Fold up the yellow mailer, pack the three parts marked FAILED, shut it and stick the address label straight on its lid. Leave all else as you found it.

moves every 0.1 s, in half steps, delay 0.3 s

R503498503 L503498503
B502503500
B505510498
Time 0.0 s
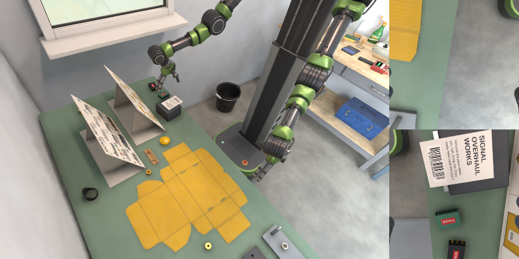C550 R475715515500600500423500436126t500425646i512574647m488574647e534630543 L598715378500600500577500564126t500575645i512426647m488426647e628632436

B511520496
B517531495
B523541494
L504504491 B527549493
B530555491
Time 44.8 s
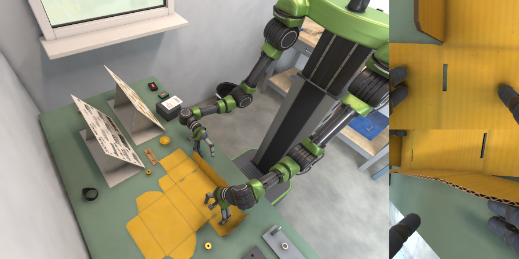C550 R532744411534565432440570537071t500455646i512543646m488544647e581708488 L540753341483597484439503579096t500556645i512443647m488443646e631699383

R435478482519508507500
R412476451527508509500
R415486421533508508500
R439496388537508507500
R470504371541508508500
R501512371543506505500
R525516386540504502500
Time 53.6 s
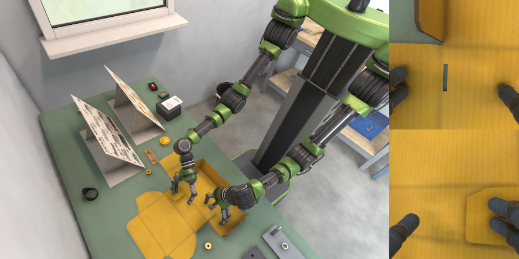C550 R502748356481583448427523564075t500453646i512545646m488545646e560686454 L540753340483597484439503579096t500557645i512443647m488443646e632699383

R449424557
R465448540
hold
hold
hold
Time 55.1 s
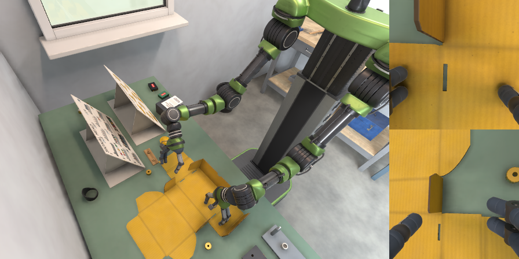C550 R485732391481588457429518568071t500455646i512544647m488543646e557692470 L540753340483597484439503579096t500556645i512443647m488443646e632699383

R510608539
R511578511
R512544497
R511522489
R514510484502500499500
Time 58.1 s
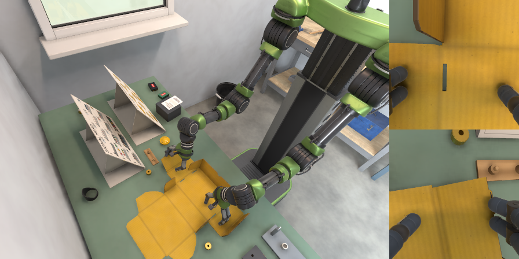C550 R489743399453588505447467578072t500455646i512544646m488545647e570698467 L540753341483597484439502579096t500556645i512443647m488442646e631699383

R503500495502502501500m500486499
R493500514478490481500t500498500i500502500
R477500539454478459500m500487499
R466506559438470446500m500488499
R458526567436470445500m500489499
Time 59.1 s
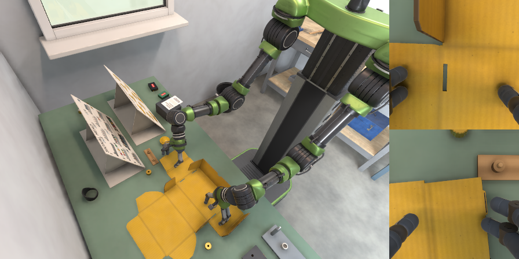C550 R485747406473594481435497576071t500453646i512546646m488535646e564697472 L540753340483597484439503579096t500556645i512443647m488443646e631699383

Rm500511500
Rm500505500
Rm500501500
hold
Rt500502500i500498500m500497500
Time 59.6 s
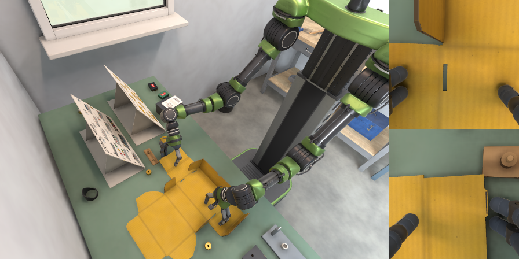C550 R485751407484593466431515571076t500453646i512546646m488547647e559695476 L540753340483597484439503579096t500556645i512443647m488443646e632699383

R503502495497498497500t500504500i500496500
R508504492494496493500t500502500i500498500
R514502484494496493500t500505500i500496500m500496500
R521502478t500499500i500499500m500499500
R525494470502500499500t500499500
R528488466510504508500i500494501
R527488460530514525500i500489501
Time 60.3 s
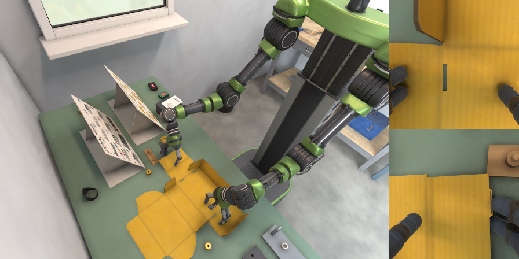C550 R486751406487592464431518570072t500457646i512548646m488544647e558695476 L540753341483597484439502579096t500556645i512443647m488442646e631699383

R527490455551524542500i500485501m500492500
R526494452566530555500i500481501m500488500
R527494447570534560500i500478501m500485500
R533494444560528552500i500476501m500483501
R538494442544522540500i500474500m500480500
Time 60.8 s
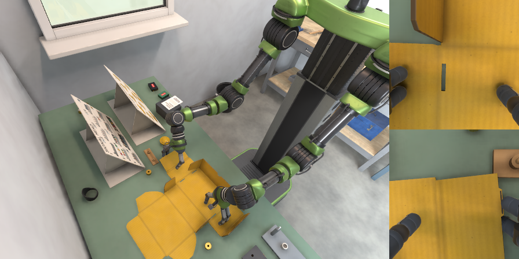C550 R488748402472594480436497576083t500455646i512557646m488554646e564697473 L540753341483597484439502579096t500555645i512443647m488441646e631699383

R545498443i500472500m500478500
R549504443506504507500i500473499m500479500
R547494450482492486500
R548494456463482469500i500493499m500499500
R543496466451476455500i500498500m500504500
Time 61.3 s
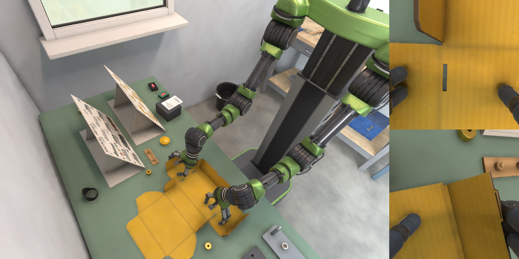C550 R493747393447583516454455577065t500455646i512536646m488538646e572697462 L540753340483597484439503579096t500557645i512443647m488443646e631699383

R540500471445474450500i500502500m500506500
R533504477443474451500i500505500m500505500
R526508483446476454500i500506500m500504500
R518508489460482467500i500507500
R509504494t500503495i500504495m500499500
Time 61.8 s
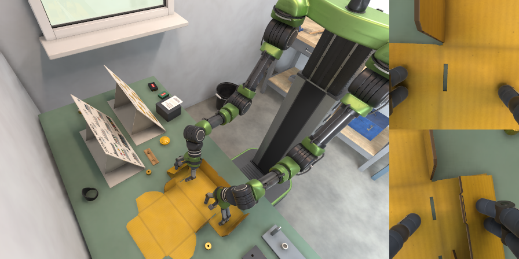C550 R502746385465593490439486578064t500455646i512532646m488540646e573698464 L540753340483597484439503579096t500557645i512443647m488443646e632699383

R498494501t500503500i500504500m500496500
R488486509t500506501i500500501m500492500
R475478521t500511500i500495500m500488498
R465474530t500510498m500489498
R457478540t500509497i500493498m500490498
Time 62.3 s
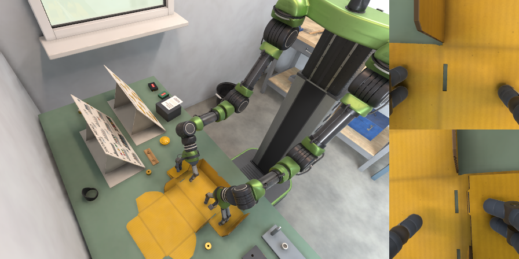C550 R505747384483593468432512572067t500458644i512539644m488545646e569698468 L540753340483597484439503579096t500557645i512443647m488443646e632699383

R452486546t500503499i500497499m500495499
R452500546t500496499i500502499m500501499
R454510545t500493500i500505500m500504500
R463516539t500495500i500504500m500504500
R475516531t500499499i500501499m500501499
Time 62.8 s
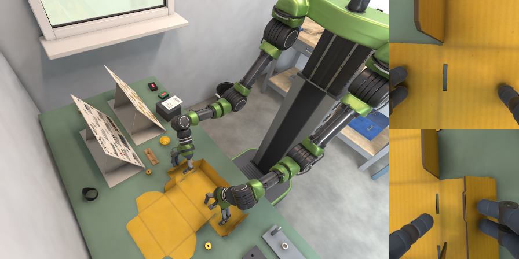C550 R497743391483593467432513572047t500468642i512533643m488533644e565697470 L540753340483597484439503579096t500556645i512443647m488443646e631699383

R485512523t500501499
R494508518502502499500t500497496i500502496m500502496
R500506515t500505488i500494488m500494488
R501506512t500506489i500493489m500493489
R502504508501502502500t500508492i500491493m500491492
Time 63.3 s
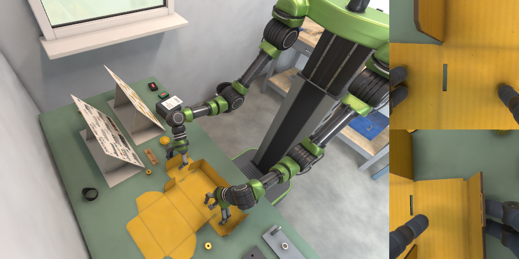C550 R493745397483593467432513572054t500465641i512535642m488536643e563697472 L540753340483597484439503579096t500556645i512443647m488443646e631699383

Rt500500499i500501500m500501500
Rt500505497i500496498m500496498
Rt500504499i500496499m500496499
Rt500504498i500496498m500496498
Rt500506497i500495498m500495498
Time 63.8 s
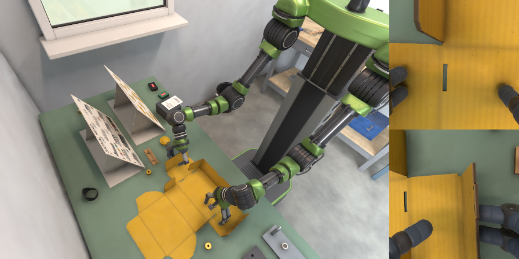C550 R493746399482593468433512573041t500470630i512528632m488529632e564698473 L540753340483597484439503579096t500556645i512443647m488443646e631699383

Rt500510496i500492497m500492497
R501502502t500506498i500494499m500495499
R502502506t500504499i500496499m500496499
R503504510502502499500t500500501i500499500m500499500
R503504512t500505499i500495499m500495499
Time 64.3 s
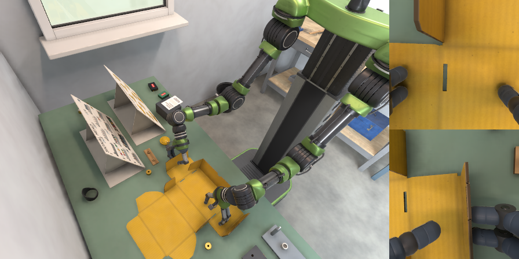C550 R493746399482593468433512573023t500481626i512521629m488520629e565698474 L540753340483597484439503579096t500556645i512443647m488443646e631699383

R501504512t500503500i500496500m500496500
R501504512t500498503i500500502m500500502
R501506512500502500500t500500504i500498503m500498503
R504506514t500501503i500497502m500497502
R504506514502502501500t500503501i500496500
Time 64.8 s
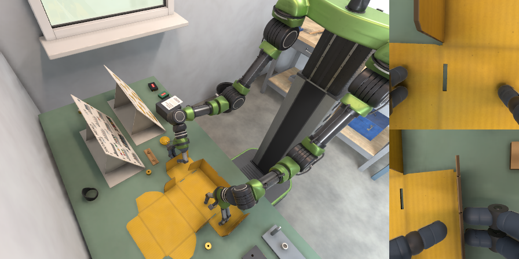C550 R493746401482593469433512574013t500485626i512516628m488515628e565699474 L540753340483597484439503579096t500556645i512443647m488443646e631699383

R503504512502502501500t500504501i500495500m500495500
R503504512t500505500i500495500m500495500
R503504512500502500500t500505500i500495500m500495500
R503504512500502500500t500505500i500495500m500495500
Rt500505500i500495500m500495500
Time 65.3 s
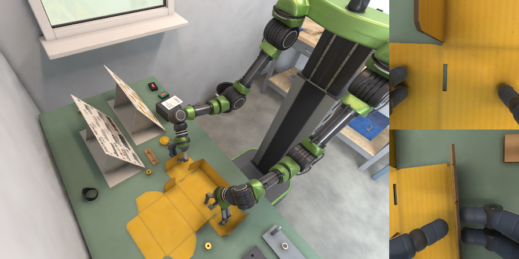C550 R494747404481593470434511574008t500487630i512512631m488512631e567700476 L540753340483597484439503579096t500556645i512443647m488443646e631699383

Rt500502499i500499499m500499499
Rt500505496i500496497m500497497
Rt500508493i500494495m500494495
Rt500508493i500493495
Rt500508495i500492496m500493497
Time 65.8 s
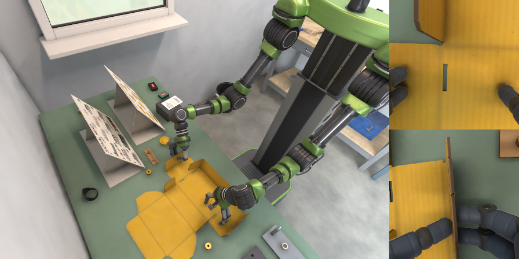C550 R494747405481593470435511575000t500491630i512508631m488508631e568701477 L540753340483597484439503579096t500556645i512443647m488443646e631699383

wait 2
R511480489514500513500
R521460478529500523500
R537442459543500538500
R546438448554500546500
R554442438557500549500
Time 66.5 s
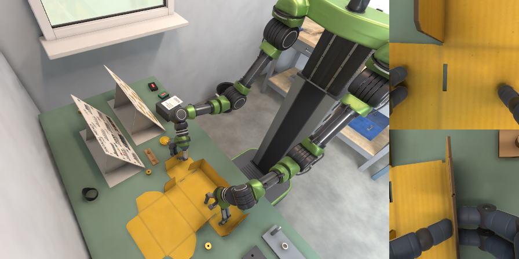C550 R494747405480594471435509575000t500492629i512507630m488506630e568701477 L540753340483597484439503579096t500556645i512443647m488443646e631699383

R559450435557502549500
R560462432554502548500
R559472435549500545500
R544484449536500534500
R525492470519500518500t500507495i500495497m500493496
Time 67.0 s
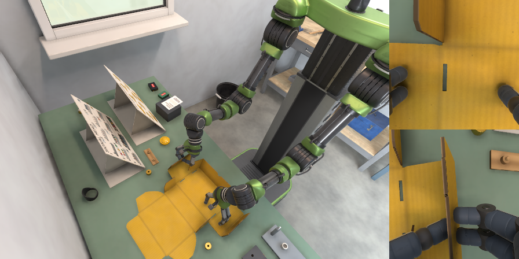C550 R501737397455589501438468571000t500491629i512507631m488508631e575701468 L540753341483597484439503579096t500556645i512443647m488442646e631699383

R499500502495500497500t500503498i500498499m500497499
R473508532473500478500t500499500i500501500m500501500
R456518553457500464500t500498500i500502500m500502500
R448524560452500459500t500497500i500504500m500503500
R459518546460500467500t500496500i500504500m500504500
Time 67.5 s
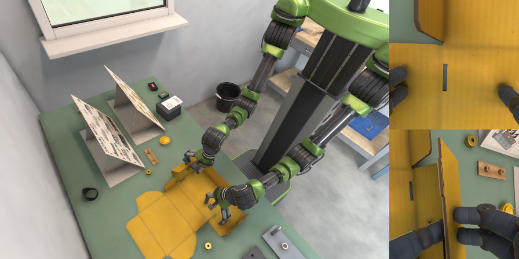C550 R507733390439577519446443562000t500491630i512507631m488509631e580698459 L540753340483597484439503579096t500556645i512443647m488443646e631699383

R476508527t500489500i500512500m500511500
R497488511t500488500i500512500m500511500
R513466503t500491499
R523444502
R529430500
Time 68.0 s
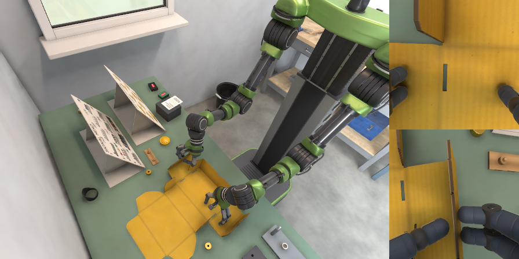C550 R500737398457590498437472573012t500485630i512513631m488514631e575701469 L540753341483597484439503579096t500556645i512443647m488443646e632699383

R523444502
R515464500
hold
hold
hold
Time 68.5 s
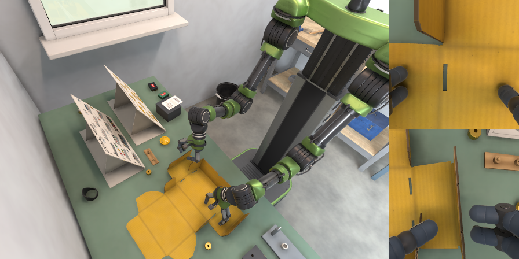C550 R504727399458591496437474573030t500476629i512523631m488522631e575701469 L540753340483597484439503579096t500556645i512443647m488443646e631699383

hold
R505482486495500497500t500496500i500504499m500504499 L507512502
R511468472491500496500t500488505i500512504m500513504 L507490502498500499500
R521472453486500495500t500481515i500520515m500520515 L505462503
R530490440486502495500t500480515i500517514m500517514 L507432504499500502500t500494500i500504500m500505500
